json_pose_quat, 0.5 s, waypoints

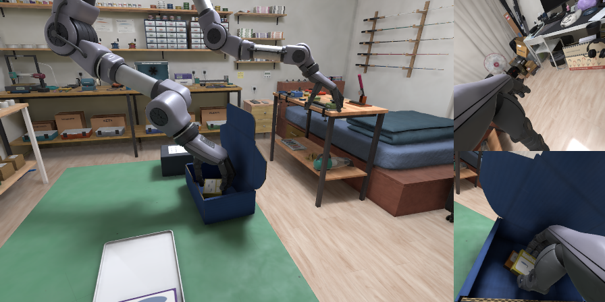R 284 -290 41, 0 0 -100, 97 23 0, 43, tips 15 18 124, 23 75 125, 5 75 125, -13 76 122, -33 70 109. L 600 165 163, 0 0 -100, -100 0 0, 96, tips 15 12 123, 26 -105 124, 5 -106 125, -16 -106 122, -40 -102 103. Base. Camera 447 -854 358, -20 91 -36, 98 22 0
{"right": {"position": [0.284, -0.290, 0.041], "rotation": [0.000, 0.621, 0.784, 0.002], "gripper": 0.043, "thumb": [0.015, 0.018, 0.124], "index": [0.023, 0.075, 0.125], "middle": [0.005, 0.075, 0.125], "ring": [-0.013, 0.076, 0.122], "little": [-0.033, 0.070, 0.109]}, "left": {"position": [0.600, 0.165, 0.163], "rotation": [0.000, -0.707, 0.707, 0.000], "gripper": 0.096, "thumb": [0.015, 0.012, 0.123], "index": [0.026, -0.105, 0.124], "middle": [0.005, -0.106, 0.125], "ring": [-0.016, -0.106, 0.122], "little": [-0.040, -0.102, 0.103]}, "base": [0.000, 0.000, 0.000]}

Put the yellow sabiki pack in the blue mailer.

{"right": {"position": [0.284, -0.290, 0.033], "gripper": 0.029, "thumb": [0.015, 0.019, 0.124]}}
